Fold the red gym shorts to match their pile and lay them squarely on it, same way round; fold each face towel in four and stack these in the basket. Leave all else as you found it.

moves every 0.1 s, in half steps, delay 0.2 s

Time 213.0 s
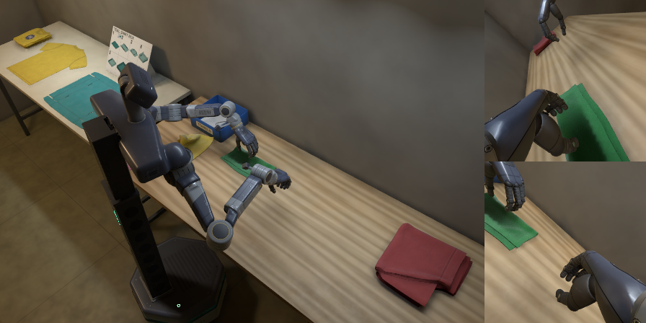C544 R521840560503600504560495580023t515528624i521566625m504566626r487566622l473568610e466800469 L486854634500600500426500567058t515490624i521417625m504417625r487416622l472414609e396818674

hold
hold
L497500503
hold
L495500502
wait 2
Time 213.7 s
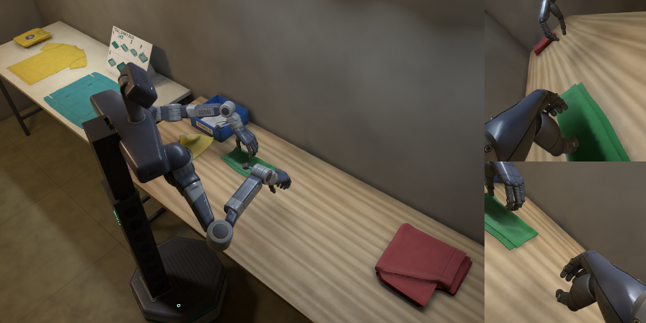C544 R521840560503600504560495580023t515528624i521566625m504566626r487566622l473568610e466800469 L485854634500600500426500567058t515490624i521417625m504417625r487416622l472414609e395818674

hold
L498506499
L500512500
L499518502e498502499
L497524501e498504499
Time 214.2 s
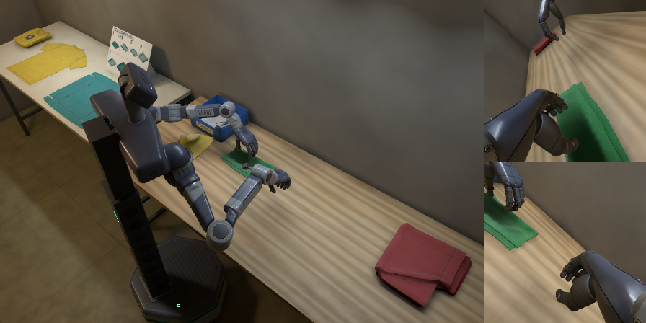C544 R521840560503600504560495580023t515528624i521566625m504566626r487566622l473568610e466800469 L486856634500600500426500567058t515490624i521417625m504417625r487416622l472414609e395819673

L497526501
L497528501
L499530502
L499530502
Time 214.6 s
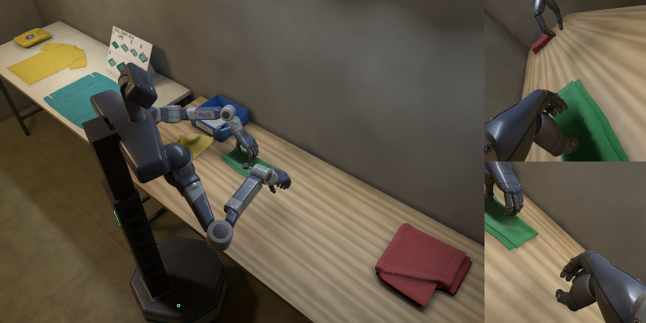C544 R521840560503600504560495580023t515528624i521566625m504566626r487566622l473568610e466800469 L486862634500600500426500567058t515490624i521417625m504417625r487416622l472414609e394821673

L497528501
L497524501
L499518502
L498514499
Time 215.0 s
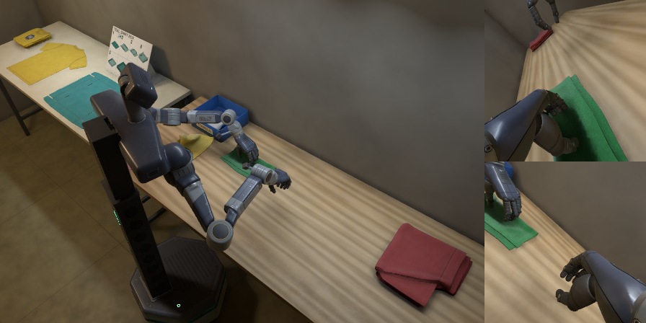C544 R521840560503600504560495580023t515528624i521566625m504566626r487566622l473568610e466800469 L486868635500600500426500567058t515490624i521417625m504417625r487416622l472414609e393824671

L498508499
hold
hold
Lt500494500i500505500m500505500r500505500l500506500
hold
